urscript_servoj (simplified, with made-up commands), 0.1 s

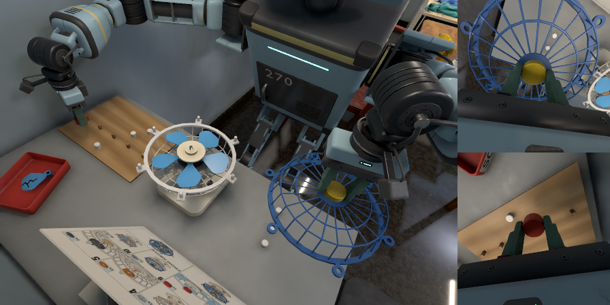R joints 116 67 -94 81 -91 83 -150, 530 -503 96, 0 -1 -100, -28 -96 1, 33. L joints 142 50 -95 114 109 -95 78, 448 222 271, 0 -1 -100, 24 -97 1, 38. Torso joints 380. Base. Camera 789 164 644, -59 -31 -75, -55 83 10
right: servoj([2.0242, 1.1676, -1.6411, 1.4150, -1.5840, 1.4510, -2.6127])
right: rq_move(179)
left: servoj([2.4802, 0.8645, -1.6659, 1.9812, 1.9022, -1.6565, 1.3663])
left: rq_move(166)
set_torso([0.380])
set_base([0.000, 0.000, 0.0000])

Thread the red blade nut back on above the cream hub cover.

right: servoj([2.1157, 1.1753, -1.6083, 1.4382, -1.5624, 1.5723, -2.7359])
right: rq_move(255)
left: rq_move(255)
